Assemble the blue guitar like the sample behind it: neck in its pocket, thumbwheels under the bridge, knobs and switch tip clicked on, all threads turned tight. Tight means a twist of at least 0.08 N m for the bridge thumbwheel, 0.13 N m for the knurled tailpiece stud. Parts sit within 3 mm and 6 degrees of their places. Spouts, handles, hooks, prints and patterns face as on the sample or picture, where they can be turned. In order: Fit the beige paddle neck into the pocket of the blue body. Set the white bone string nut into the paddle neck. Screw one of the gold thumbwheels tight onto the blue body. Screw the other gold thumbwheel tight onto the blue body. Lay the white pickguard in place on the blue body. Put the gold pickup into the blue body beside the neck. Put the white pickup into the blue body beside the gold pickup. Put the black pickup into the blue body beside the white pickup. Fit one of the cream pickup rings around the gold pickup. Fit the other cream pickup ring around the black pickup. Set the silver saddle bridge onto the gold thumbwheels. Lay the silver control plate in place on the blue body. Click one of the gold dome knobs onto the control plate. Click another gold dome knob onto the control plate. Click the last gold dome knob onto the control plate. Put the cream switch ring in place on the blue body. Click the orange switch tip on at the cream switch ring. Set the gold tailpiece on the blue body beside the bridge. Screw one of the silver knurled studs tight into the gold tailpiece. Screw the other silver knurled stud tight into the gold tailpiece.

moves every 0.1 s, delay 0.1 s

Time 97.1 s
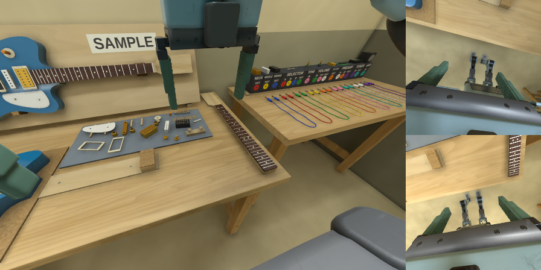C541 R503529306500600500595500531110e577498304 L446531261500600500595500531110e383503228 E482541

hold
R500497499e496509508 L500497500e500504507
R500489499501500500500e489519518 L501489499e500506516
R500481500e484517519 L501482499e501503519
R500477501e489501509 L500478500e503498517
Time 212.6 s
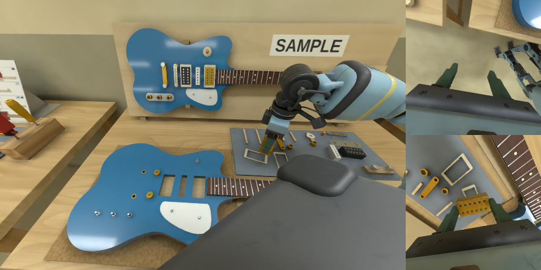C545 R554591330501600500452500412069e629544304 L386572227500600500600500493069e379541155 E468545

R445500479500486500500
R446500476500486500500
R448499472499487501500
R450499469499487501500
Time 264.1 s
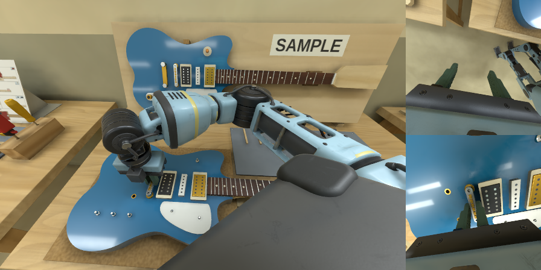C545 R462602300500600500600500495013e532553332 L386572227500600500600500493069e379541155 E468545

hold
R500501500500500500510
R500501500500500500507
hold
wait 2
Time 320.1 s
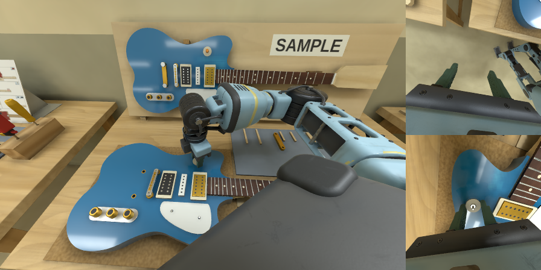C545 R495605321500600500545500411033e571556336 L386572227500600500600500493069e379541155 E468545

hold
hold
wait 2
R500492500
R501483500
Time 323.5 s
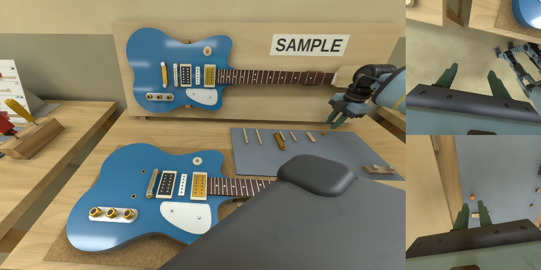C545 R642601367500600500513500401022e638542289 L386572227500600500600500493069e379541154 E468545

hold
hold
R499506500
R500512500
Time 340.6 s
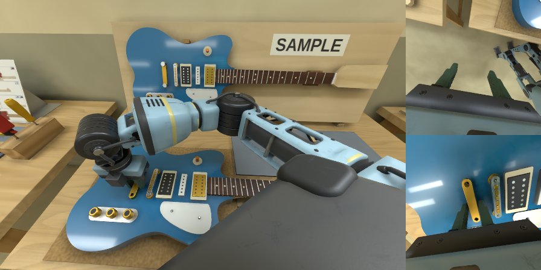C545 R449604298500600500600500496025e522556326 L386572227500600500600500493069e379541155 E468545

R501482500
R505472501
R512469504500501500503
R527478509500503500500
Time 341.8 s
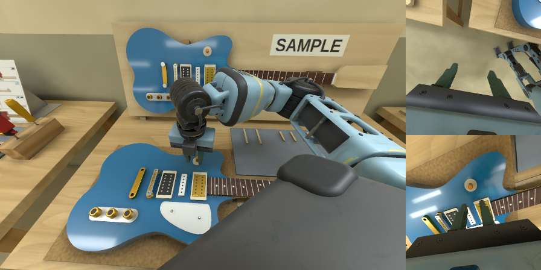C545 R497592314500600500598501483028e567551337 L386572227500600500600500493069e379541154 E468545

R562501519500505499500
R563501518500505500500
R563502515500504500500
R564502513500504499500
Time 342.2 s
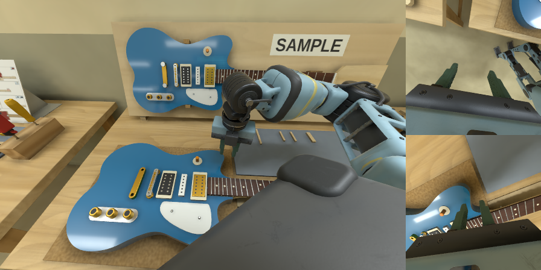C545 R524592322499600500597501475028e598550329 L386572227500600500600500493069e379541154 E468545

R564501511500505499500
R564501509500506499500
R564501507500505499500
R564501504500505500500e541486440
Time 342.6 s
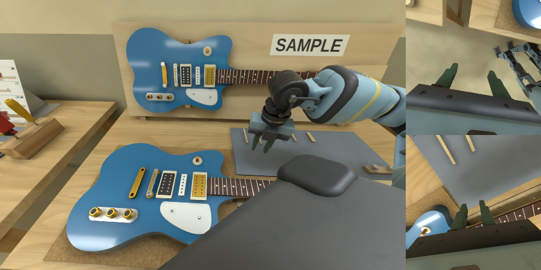C545 R552593327500600500595500468028e625546309 L386572227500600500600500493069e379541154 E468545

R565501502500505500500e535489437
R565501500500505500500e527490438
R565501498500505499500
R564501496500505499500
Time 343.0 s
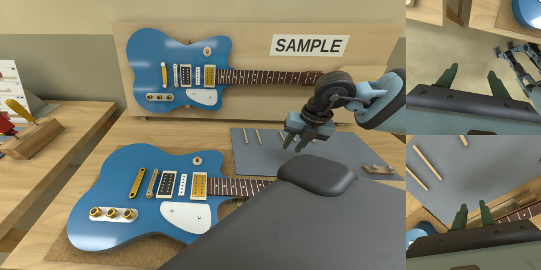C545 R581594328499600500592501461028e640541282 L386572227500600500600500493069e379541155 E468545

R564501494500505499500
R565501493500505499500e505495451
R565501491500505500500e501499458
R564501491500505500500e499499465
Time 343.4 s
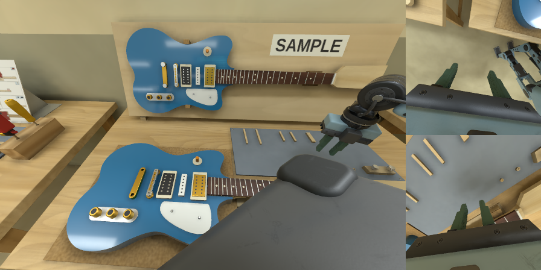C545 R610594326500600500589500454028e645536259 L386572227500600500600500493069e379541154 E468545

R564501492500505499500e498498473
R563503492500504499500e498499479
R561505492500504499500e499502485
R554508493500503499500e499502490
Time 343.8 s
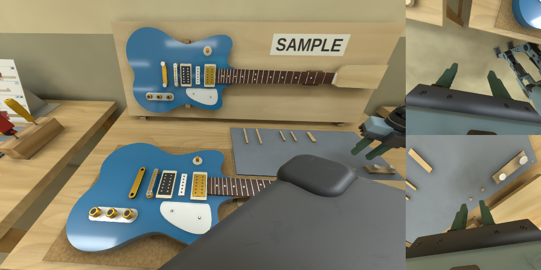C545 R638595322500600500586500448028e645536246 L386572227500600500600500493069e379541155 E468545

R545512495e500504496
R532512497500501500500
R521510498
R510506499500500499500
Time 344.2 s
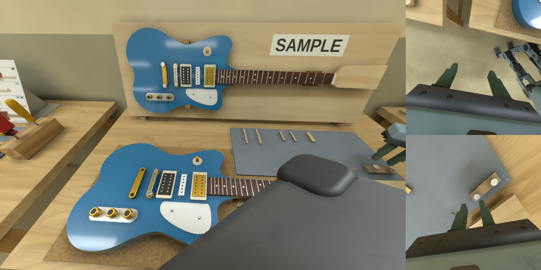C545 R655600320499600500584501446028e645538243 L386572227500600500600500493069e379541155 E468545

hold
hold
hold
R500500500
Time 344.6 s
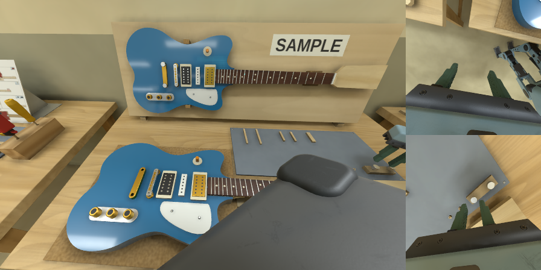C545 R657601320500600500584500446028e645538243 L386572227500600500600500493069e379541155 E468545

R501505500
R501513500
R501518500
R501519500
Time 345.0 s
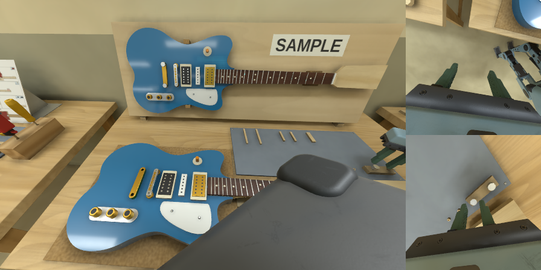C545 R657605320500600500584500446028e645539244 L386572227500600500600500493069e379541155 E468545

R500515500
Re500506499
hold
hold
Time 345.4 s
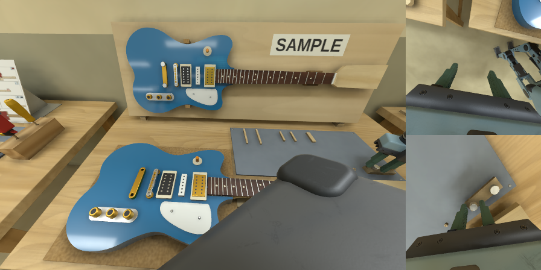C545 R657609320500600500584500446028e645540244 L386572227500600500600500493069e379541154 E468545

R500500500500500500480
hold
hold
hold
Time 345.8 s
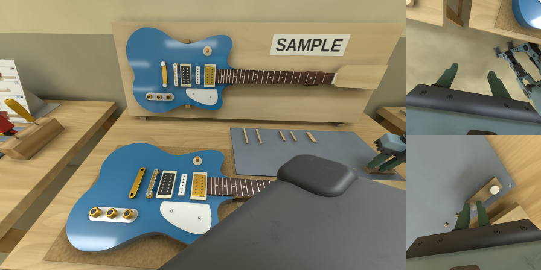C545 R657609320500600500584500446017e645541244 L386572227500600500600500493069e379541154 E468545

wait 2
R500492500
R500481500
R499467500
R496457501500499500500e499489498
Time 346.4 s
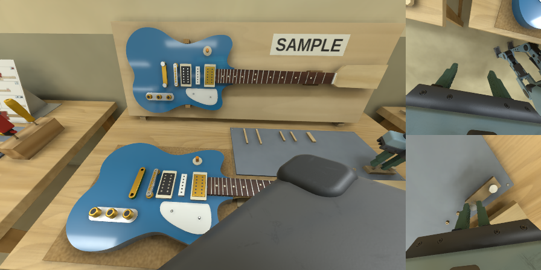C545 R657605320500600500584500446016e645539244 L386572227500600500600500493069e379541154 E468545

R487462502500495500500
R475474504500491500500
R460486506499487500500
R448495507500484501500e501501507
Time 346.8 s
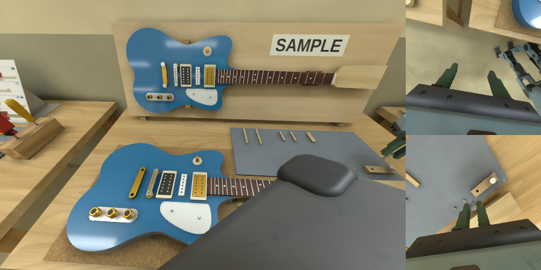C545 R651590321500600500588500452016e644535243 L386572227500600500600500493069e379541155 E468545

R443500508500482501500e502505510
R442501508500481501500
R441501508499481500500
R441500509500481500500
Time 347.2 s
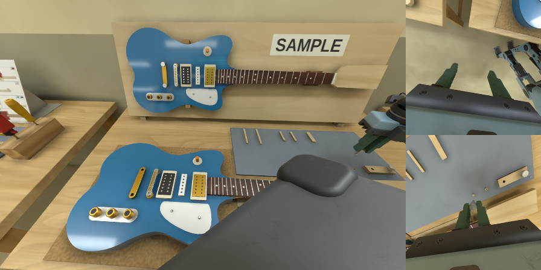C545 R628589324500600500597500477016e645535248 L386572227500600500600500493069e379541155 E468545

R442500509500481501500e501505532
R442501508500481501500e499507538
R441501507500481501500e496507544
R441500506500481501500e493506547
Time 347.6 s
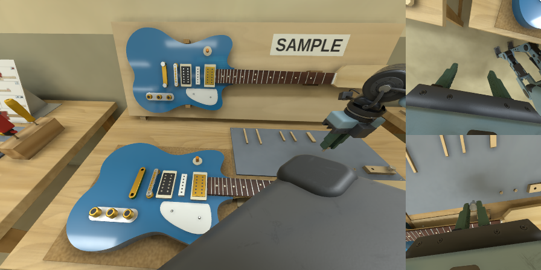C545 R602589327500600500600500506016e645536262 L386572227500600500600500493069e379541155 E468545

R442500504500481500500e489509551
R442501502499480500500
R442500501499480501500
R442500499500481501500
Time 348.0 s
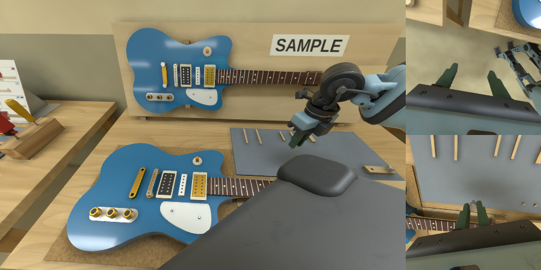C545 R576589329501600500594499535016e640540285 L386572227500600500600500493069e379541155 E468545

R442500496500481500500
R442500494500481500500
R442500492500480501500
R442501490500480501500
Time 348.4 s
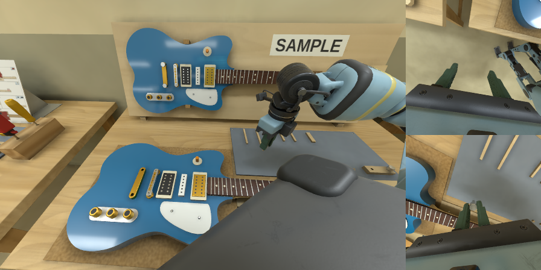C545 R550589327501600500580500560016e625545309 L386572227500600500600500493069e379541155 E468545

R443501488500481501500e445510542
R442500486500481500500e441506538
R443499484500480500500e438505532
R444500482500480501500e438505525
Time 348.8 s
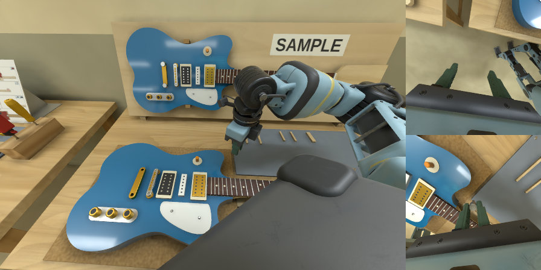C545 R525589321501600500558500581016e601550328 L386572227500600500600500493069e379541155 E468545

R445501480500481501500e436505519
R445500479500481501500e438496514
R445499478500481501500e438489508
R445499477500481500500e437491503
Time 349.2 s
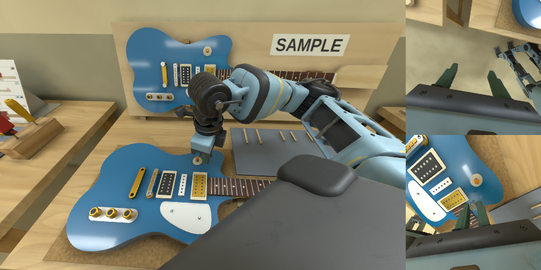C545 R501589312500600500532500595016e573550337 L386572227500600500600500493069e379541155 E468545

R446500477500481500500e439496498
R446501477499481501500
R445500478500481501500
R446500478500482501500
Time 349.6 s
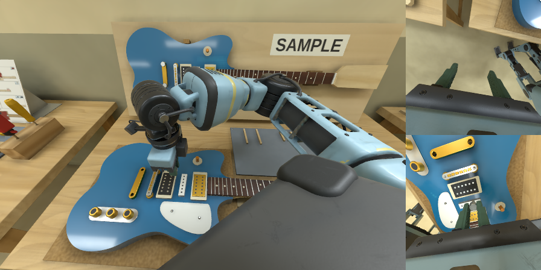C545 R477589302501600500504500600016e546548336 L386572227500600500600500493069e379541155 E468545

R449502479500485501500
R454505481500489501500
R466506486500494501500
R479505492500498501500
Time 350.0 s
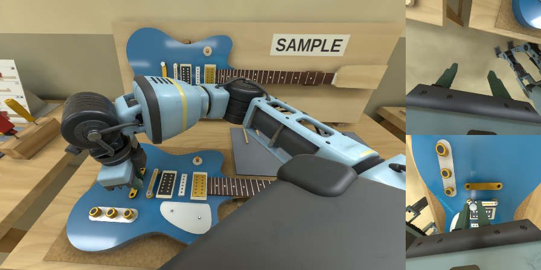C545 R455590292501600500481500598016e523548328 L386572227500600500600500493069e379541155 E468545

R491503497
R498501500500500500500
hold
R500500500
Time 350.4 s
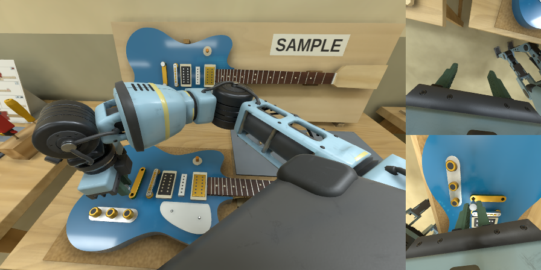C545 R449591290500600500479500598016e518548325 L386572227500600500600500493069e379541155 E468545

R500501500
R500506500
R501512500
R501513499
R500511500
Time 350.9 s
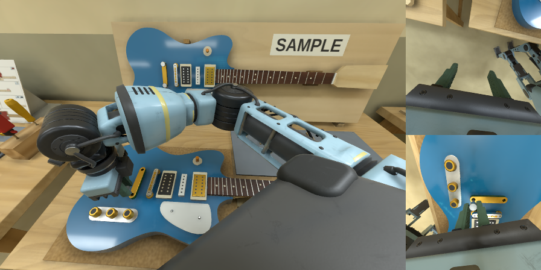C545 R449594290500600500479500598016e518549325 L386572227500600500600500493069e379541155 E468545

R500511500
R500512500
R500507500
hold
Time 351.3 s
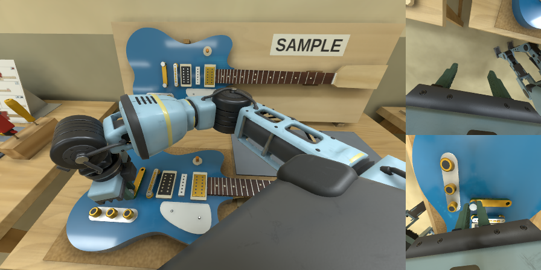C545 R449599290500600500479500598016e518552325 L386572227500600500600500493069e379541154 E468545

hold
R500502500500524500500
R500502500500548500500
R499502500500558500500
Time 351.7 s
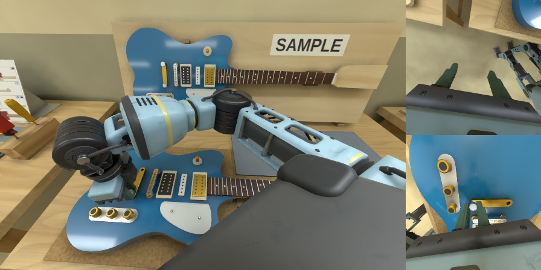C545 R449599290500600500492500600016e518553325 L386572227500600500600500493069e379541155 E468545

R499502500500559500500
R499502500500559500500
R499502500500559500500
R499502501500559500500
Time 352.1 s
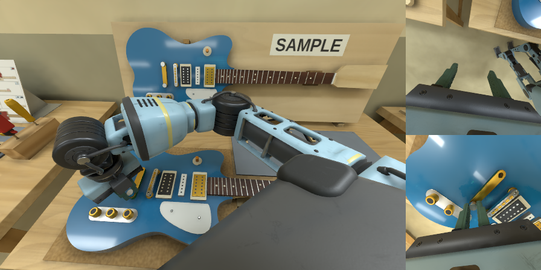C545 R449599290500600500571500571016e518554325 L386572227500600500600500493069e379541155 E468545

R499502501500559499500
R499502501500559499500
R499502501501559500500
R500502501501559500500
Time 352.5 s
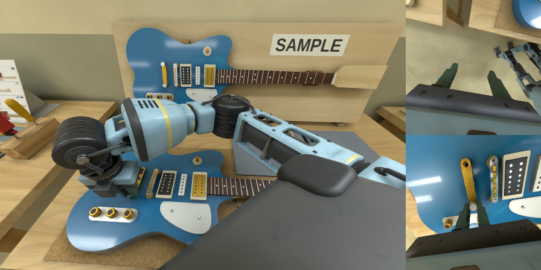C545 R449599290500600499600500491016e518556324 L386572227500600500600500493069e379541155 E468545

R500502501500559500500
R500502501500559500500
R500502501500559500500
R500502501500559499500
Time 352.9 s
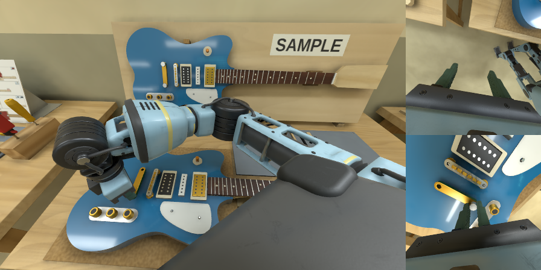C545 R449600290500600500557500418016e518558324 L386572227500600500600500493069e379541155 E468545

R501502501500559499500
R501502501500559500500
R501502501500559500500
R501502501500559499500
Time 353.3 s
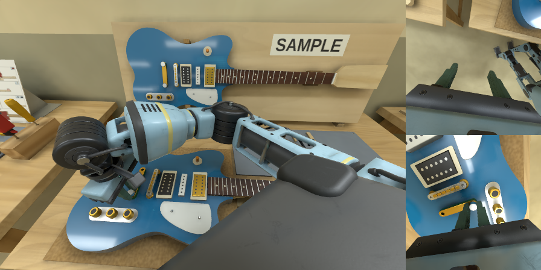C545 R449600290499600500474500404016e518561323 L386572227500600500600500493069e379541155 E468545

R501502501500559499500
R501502501500559500500
R501502500500559500500
R501502500500559499500
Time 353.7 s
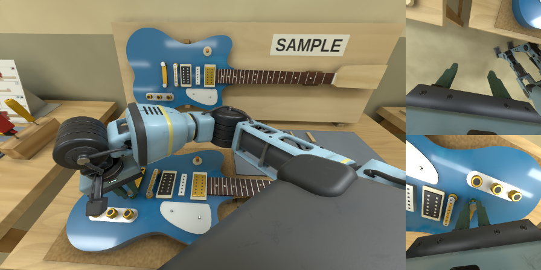C545 R449600290499600500409499458016e518564322 L386572227500600500600500493069e379541155 E468545

R501502500500559499500
R501502500500559500500
R500502500500555500500
R500502500500535499500
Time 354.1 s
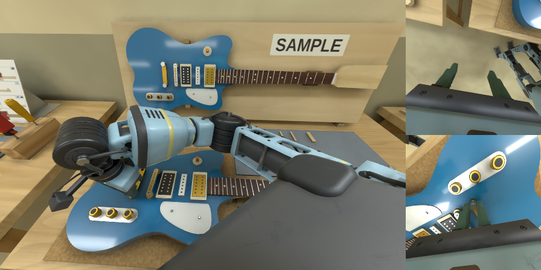C545 R449600290499600500410499543016e517568321 L386572227500600500600500493069e379541155 E468545

R500502500500513500500
hold
hold
R500502500500500500510
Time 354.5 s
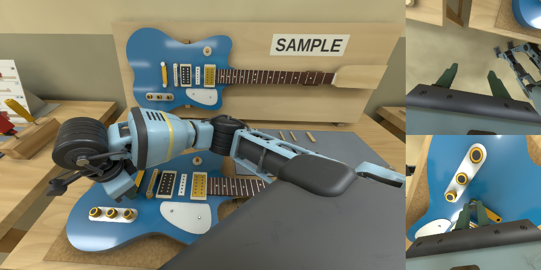C545 R449600290500600500427500568016e517570320 L386572227500600500600500493069e379541155 E468545

R500502500500500500506
hold
hold
R500499500500496500500e500494502
